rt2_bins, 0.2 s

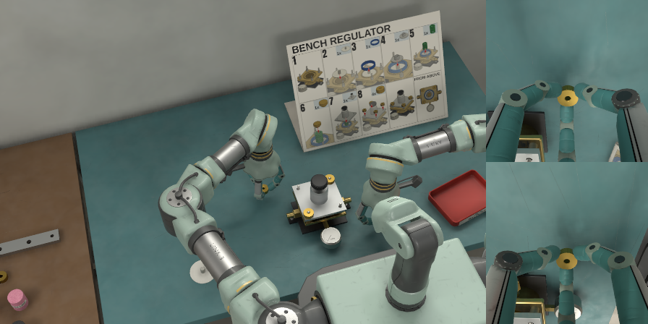R 395 -123 41, 0 0 -100, -88 47 0, 18, tips 0 -18 145, 15 8 145, -15 8 145. L 569 119 43, 0 0 -100, 85 53 0, 19, tips 0 18 145, 15 -7 145, -15 -9 146. Base. Camera -473 340 1523, 61 -10 -79, -26 -96 -7

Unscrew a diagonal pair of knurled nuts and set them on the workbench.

0 128 128 128 128 128 128 249 128 128 128 128 128 128 128 128 128 128 128 129 128 129 127 249 128 128 128 128 128 128 128 128 128 128 128 128
